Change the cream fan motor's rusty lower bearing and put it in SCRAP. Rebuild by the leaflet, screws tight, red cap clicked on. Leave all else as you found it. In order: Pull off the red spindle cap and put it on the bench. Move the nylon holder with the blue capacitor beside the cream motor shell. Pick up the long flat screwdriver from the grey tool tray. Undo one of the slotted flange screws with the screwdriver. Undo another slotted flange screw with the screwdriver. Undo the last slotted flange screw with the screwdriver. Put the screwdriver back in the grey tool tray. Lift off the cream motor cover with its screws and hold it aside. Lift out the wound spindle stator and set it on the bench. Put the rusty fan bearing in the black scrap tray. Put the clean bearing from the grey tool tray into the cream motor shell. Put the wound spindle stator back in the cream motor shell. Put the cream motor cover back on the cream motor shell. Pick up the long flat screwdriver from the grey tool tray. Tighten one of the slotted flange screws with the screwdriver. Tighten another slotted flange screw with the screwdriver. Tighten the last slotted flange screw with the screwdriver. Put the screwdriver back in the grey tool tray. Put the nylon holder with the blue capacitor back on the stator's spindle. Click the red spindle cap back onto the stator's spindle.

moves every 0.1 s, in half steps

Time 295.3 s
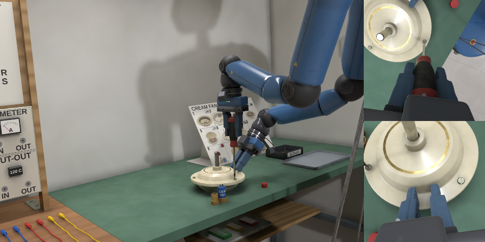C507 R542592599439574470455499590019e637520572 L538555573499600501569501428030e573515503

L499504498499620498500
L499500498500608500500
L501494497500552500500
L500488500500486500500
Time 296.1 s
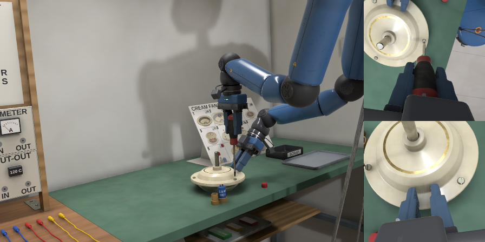C507 R542592599439574470455500590020e637520572 L538554573500600500560500420030e573514504

L498500501500384500500
L498500501500384500500
L498502501500384500500
L498502501500384500500
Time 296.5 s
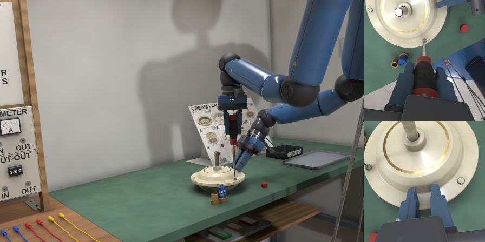C507 R542592599440574470455500590019e637520572 L538554573499600500600501495030e573514504

L498502501499382498500
L497500502502382499500
L497500502502384499500
L497502499500384500500
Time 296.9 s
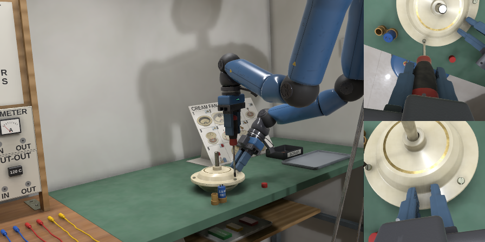C507 R542592599440574470455500589020e637520572 L538554573500600500558500582030e573514504

L497502499500382500500
L499502498500390500500
L499502498500432500500
hold
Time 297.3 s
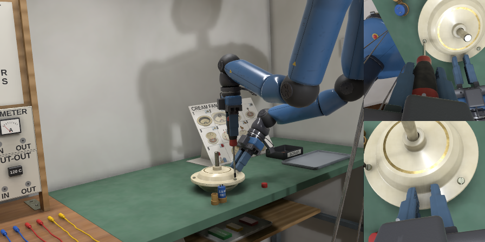C507 R542592599440574470455500589019e637520572 L537555573500600500488500599030e573514504

L498500501
L498498501500500500500
hold
hold
hold
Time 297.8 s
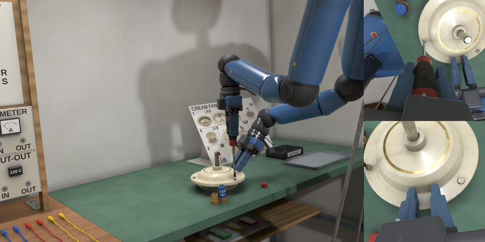C507 R542592599440574470455500589019e637520572 L537554573500600500487500599030e573514504

L499502503500502500500
L499508503500514500500
L501512502500534500500
L500510500500568500500
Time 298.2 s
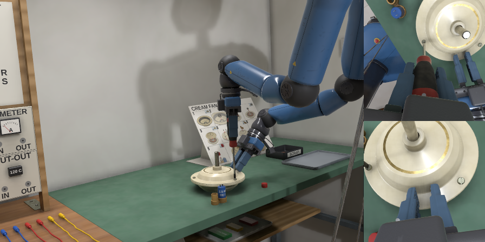C507 R542592599439574470455500590019e637520572 L537555573499600500499500600030e573514504

L500508500500600500500
L500508500499616498500
L500508500500618500500
L502508499500618500500
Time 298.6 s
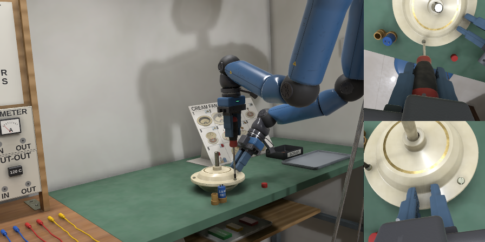C507 R542592599439574470455500590019e637520572 L538555573500600500579500561030e573514504

L502508499500620500500
L502508499500618500500
L499508498500618500500
L499508498500620500500
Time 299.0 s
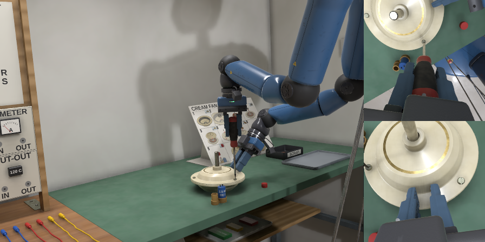C507 R542592599439574470455499590019e637520572 L538556573500600500597500476030e573514504

L499508498501620502500
L499508498501618502500
L499508498501618502500
L497508499501618502500
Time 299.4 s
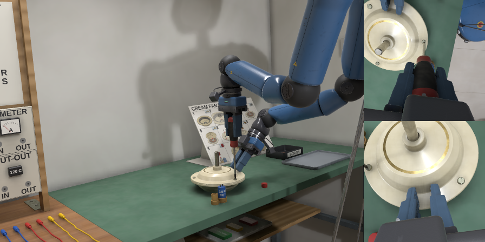C507 R542592599439574470455499590019e637520572 L538556573500600500542500409030e573514504

L497508499501620502500
L497504499500620500500
L497500499502608499500
L498494501502552499500
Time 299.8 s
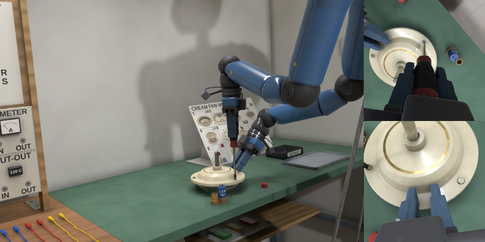C507 R541592599439574470455500589020e637520572 L538555572500600500464500407030e573515503

L500488500501486502500
L500488500500432500500
L501494502500398500500
L499498503500386500500
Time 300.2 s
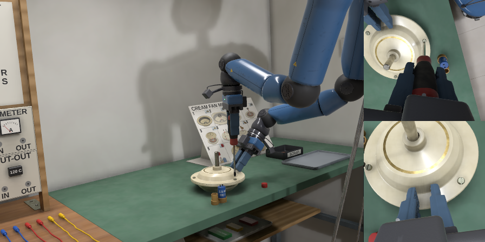C507 R542592599439574470455500590020e637520572 L538554573499600500519501402030e573515503

L499500503500384500500
L498502501499384498500
L498502501499384498500
L499500503500382500500
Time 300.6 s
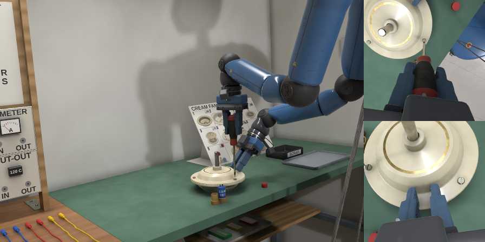C507 R542592599440574470455500589020e637520572 L538554573500600500588500453030e573514504

L499500503500382500500
L498502501500384500500
L498502501500384500500
L498502501502382499500
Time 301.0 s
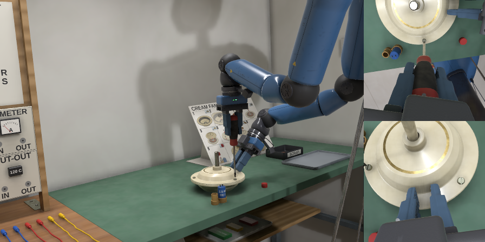C507 R542592599440574470455500589020e637520572 L538554573500600500596500528030e573514504

L498502501502382499500
L497502499500384500500
L497502499500392500500
L498500501500432500500
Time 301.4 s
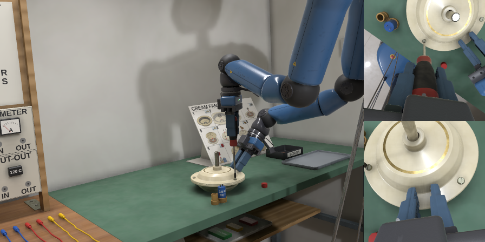C507 R542592599440574470455500589020e637520572 L538555573500600500541500591030e573514504

L498500501500476500500
hold
hold
L499498498500456500500
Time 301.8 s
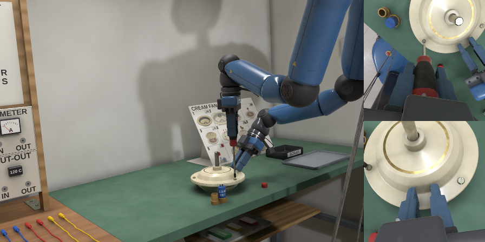C507 R542592599440574470455500589020e637520572 L538555573500600500526500596030e573514504

L497498499500418500500
L497500499500442500500
L498500501500480500500
hold
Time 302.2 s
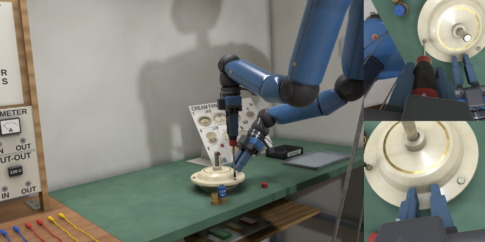C507 R542592599440574470455500589020e637520572 L537555573499600500491500600030e573514504

L500500500
hold
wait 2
L500502500500498500500
L500508500500490500500
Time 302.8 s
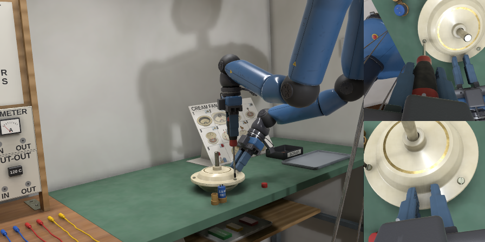C507 R541592599440574470455500589020e637520572 L538555573499600500490500599030e573514504

L500514500500484500500
L500510500500498500500
L500508500502514499500
L500508500501520497500
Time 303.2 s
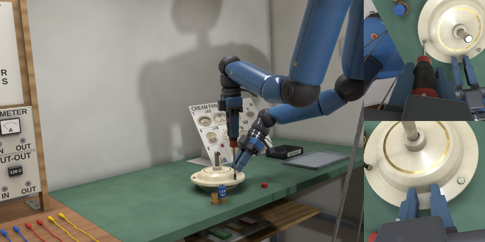C507 R542592599439574470455499590019e637520572 L538556573499600500489500599030e573514504

L498508501499518498500
L500508500499512498500
hold
hold
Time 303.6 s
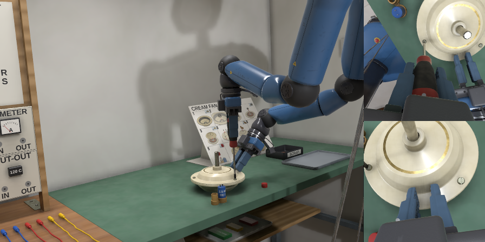C507 R542592599439574470455500590019e637520572 L538556573499600500498500600030e573514504

L500508500502546499500
L500508500502590499500
L500508500500606500500
L501508502500608500500
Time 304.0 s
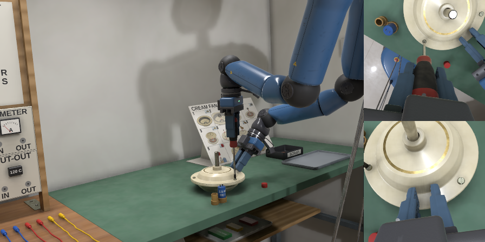C507 R542592599439574470455499590019e637520572 L538556573499600500557500582030e573514504

L500508500500608500500
L500508500499608498500
L500508500499608498500
L502508499500608500500
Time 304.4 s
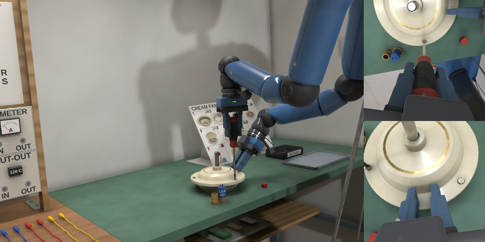C507 R542592599439574470455500590019e637520572 L538556573500600500599500515030e573514504

L502508499500608500500
L501508497500608500500
L499508498500608500500
L499506498499608498500
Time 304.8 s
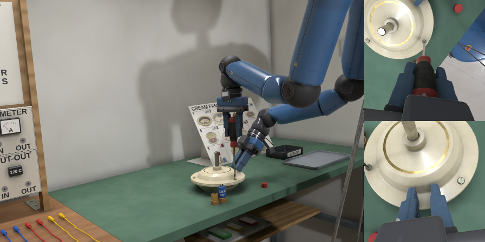C507 R542592599439574470455499590019e637520572 L538556573499600500579501439030e573515503

L499506498499608498500
L499506498500608500500
L499506498500608500500
L499506498500608500500
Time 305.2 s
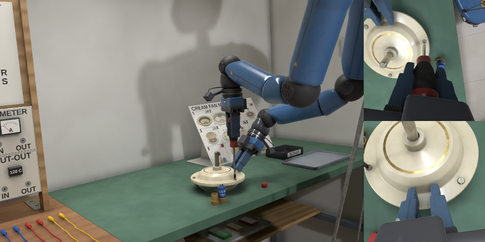C507 R542592599439574470455500590019e637520572 L538556573500600500520500402030e573515503

L499504498500610500500
L497500499500598500500
L498492501500546500500
L500486500500484500500
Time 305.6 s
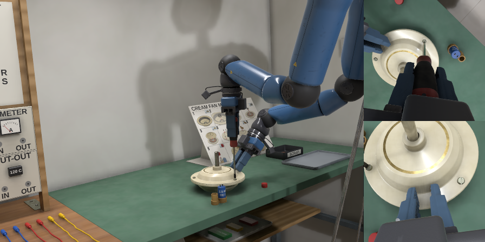C507 R541592599440574470455500589020e637520572 L538555573500600500462500407030e573515503

L501488502500432500500
L501496502499400498500
L498500501499386498500
L498500501500384500500
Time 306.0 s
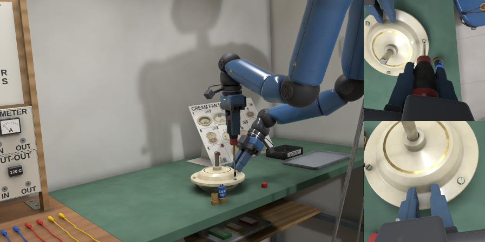C507 R541592599439574470455500590020e637520572 L538554573500600500525500403030e573514504

L499500503500384500500
L501500502500384500500
L498500501500384500500
L498502501500382500500
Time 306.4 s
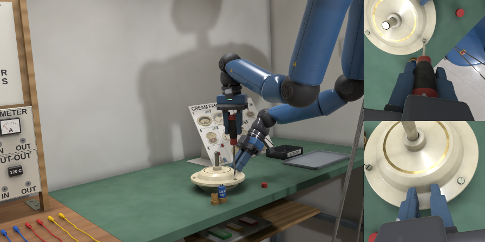C507 R541592599439574470455500589019e637520572 L538554573500600500595500469030e573514504

L498502501500382500500
L498502501500384500500
L498502501502384499500
L498502501502382499500
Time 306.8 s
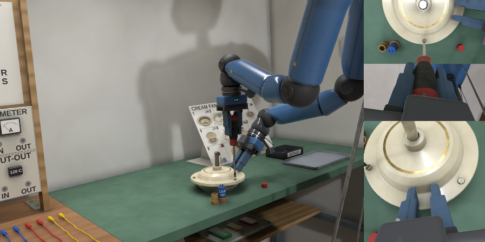C507 R541592599440574470455500589020e637520572 L538554573500600500590500544030e573514504

L497502499500382500500
L497500499499392498500
L498500501502434499500
L498500501500476500500
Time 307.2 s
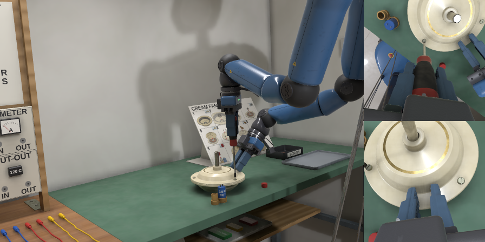C507 R541592599440574470455500589020e637520572 L538555573500600501536500593030e573514504

hold
hold
L500500500500498500500
L500502500
